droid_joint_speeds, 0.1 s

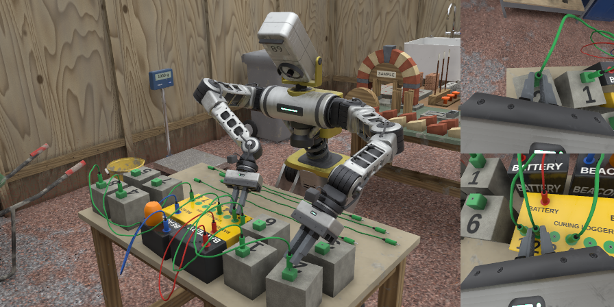R joints 108 -3 -121 91 56 -50 97, 520 109 91, 66 24 -71, 34 -94 0, 13. L joints 95 52 -101 48 116 -45 -28, 678 446 152, 69 -18 -70, -26 -97 0, 13. Torso joints 303. Base. Camera 1355 965 724, -65 -67 -35, -70 71 -5

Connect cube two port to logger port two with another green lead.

[-0.09, -0.02, -0.02, -0.04, -0.02, 0.02, -0.01, 1.00, -0.08, 0.05, 0.01, 0.10, -0.02, 0.10, 0.01, 1.00, 0.000, 0.000, 0.000, 0.00]
